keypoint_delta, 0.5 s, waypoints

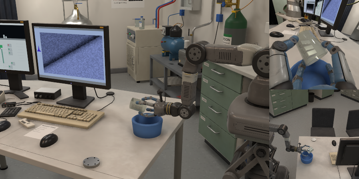R 37 530 1350, -85 11 52, 47 59 66, 95, tips 0 -54 123, 33 0 129, 0 54 123, -34 0 129. Camera 672, 0 31 95, 100 1 0

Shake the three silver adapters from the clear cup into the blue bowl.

R498508499515460519486506486t500500500i486500497m500500500r514500497
